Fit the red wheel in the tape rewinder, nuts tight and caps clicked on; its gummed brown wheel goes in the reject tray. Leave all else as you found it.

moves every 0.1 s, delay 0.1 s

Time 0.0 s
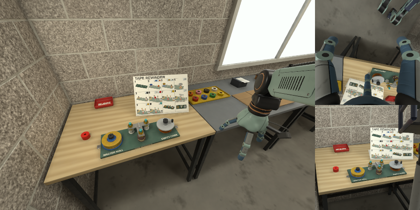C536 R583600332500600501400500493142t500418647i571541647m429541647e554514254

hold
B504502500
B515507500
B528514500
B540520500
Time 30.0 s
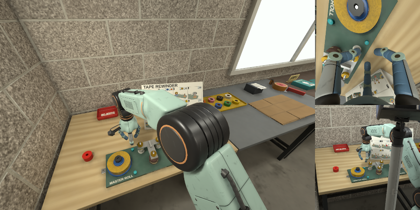C536 R465626357500600500477500597038t500473646i523513646m476513647e515544291

R510489498500548499500
R512494497500550500500
R513497497500551500500
R513499497500550500500
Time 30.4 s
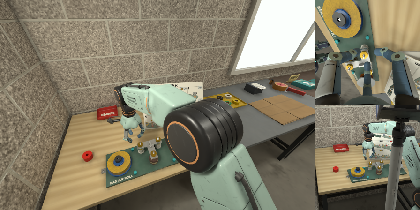C536 R469622356500600500547500588038t500473646i523513646m476514647e518540289

R513502497500550500500
R512505498500551500500
R510508498500551499500
R507511498500551499500
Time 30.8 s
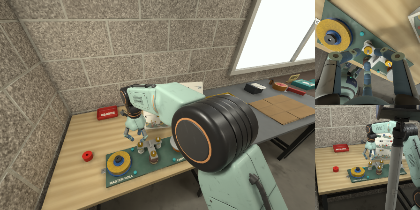C535 R475623355500600500595500531038t500473646i523513646m476514647e522537287

R504512499501550500500
R503513499500550500500
R501513500500545500500
R500514500500537499500
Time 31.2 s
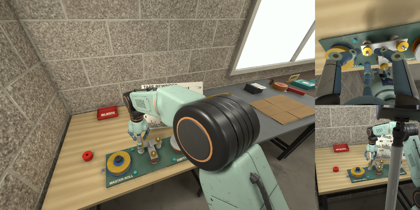C535 R476629355500600500590500457038t500473646i523513646m476514647e522537288

R500513500500525499500
R500512499500511500500
R500508500
hold
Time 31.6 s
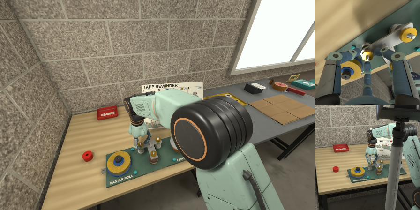C536 R476634355500600500573500432038t500473646i523513646m476514647e521539289

R500501500500500500500
hold
hold
Rt500504500i497498500m505497499
Rm505497499
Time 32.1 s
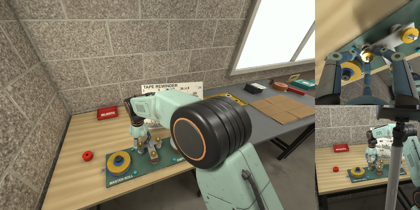C536 R476635355500600500573500432037t500473646i523513646m476513647e521539289

R500500500500499500500t500504500i496498500m505497500
R500500500500498500500t500504500i496498500m500501500
R500500500500494500500t500504500i496498500m499501500
R500500500500489500500t500504500i496498500
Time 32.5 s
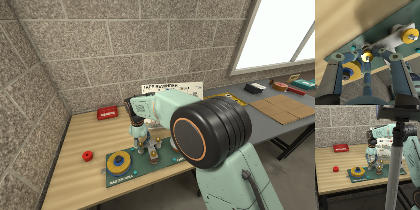C536 R476635355500600500575500434029t500478646i519511646m479512647e521539289

R500500500500481500500t500501500i499499500m502499500
R500500500500471500500t500506497i493495496m509495496
R500500499500460500500t500511495i487491493m516491493
R500500500500451500500t500512494i486491492m516491492
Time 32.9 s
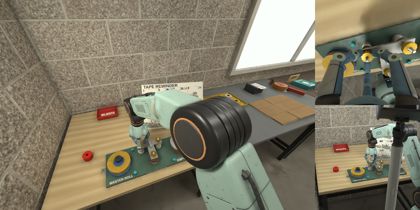C536 R476635355500600500596500473024t500480646i516510646m481511646e521539289

R500499500500448501500i486491492
R500499500500447501500t500513494i484490491m517491492
R501499500500447500500t500515493i483489489m519490490
R501499500500446500500t500516492i482488489m520490489
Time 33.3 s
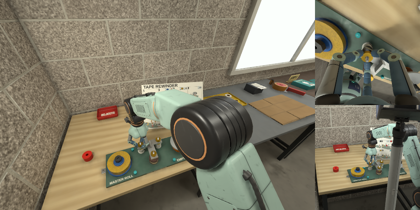C536 R476635355500600500591500542023t500480646i516509646m481510646e522539289

R501499500499446500500
R501499500499447500500i482489489m519490490
R501499501500447500500
R501499501500447500500
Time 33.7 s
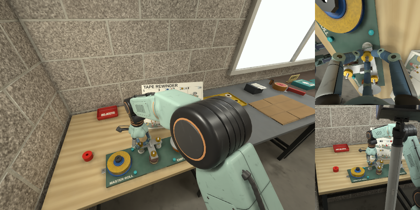C536 R476635354500600500532500595023t500480646i516509645m482510646e522539289

R501499501500446500500
R501499501500447500500
R501499501500447500500
R501499502500447500500
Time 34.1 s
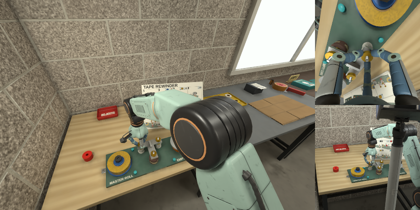C535 R476635354500600500454500589023t500480646i516509646m482510646e521539289

R501499502500447500500
R501499502500447500500
R501499502500446500500
R501499502500447500500
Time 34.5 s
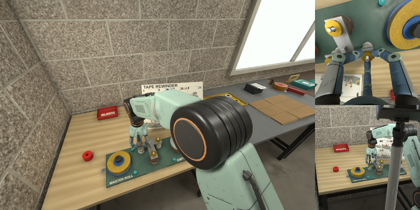C535 R476635354500600500404500527023t500480646i517508646m483510645e521539289

R500499502500446501500
R500499502500447501500m517489491
R500499502500447500500
R500499502500447500500
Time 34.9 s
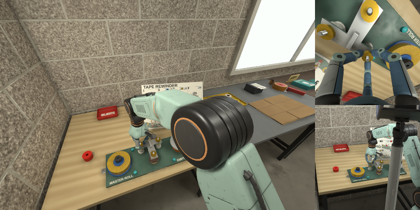C535 R476635354500600500414500449023t500481646i517509646m483511646e522538289

R499499502500447500500
R499499502500447500500
R499499501500446500500
R499499501500447501500
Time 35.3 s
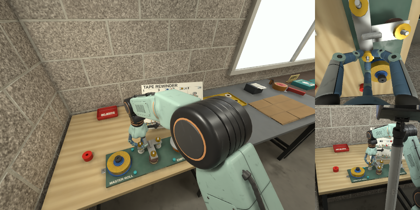C535 R477634354500600500488500401023t500481646i517509646m482511646e521539289

R499499501500455501500i481488488m517488489
R499499501500466500500
R499499501500481500500
hold
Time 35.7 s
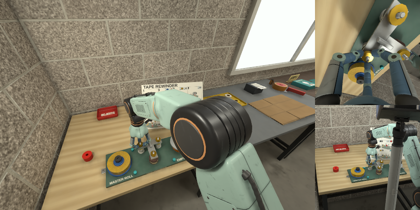C536 R476634355500600500537499407023t500481646i516509646m482510646e521539289

hold
R499499500501503500500t500512495i486490492m514491493
R499499500501507500500t500504498i495496498m505497498
R499499501500517500500t500499500i501501500m499500500
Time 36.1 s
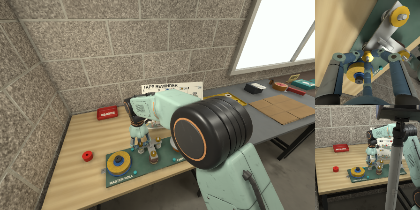C536 R476634355500600500535500406024t500481646i517509646m482511646e521539289

R499499501500529500500t500497500i502502500m497501500
R500500500500541500500
R500500500500550500500
R500500500500553500500
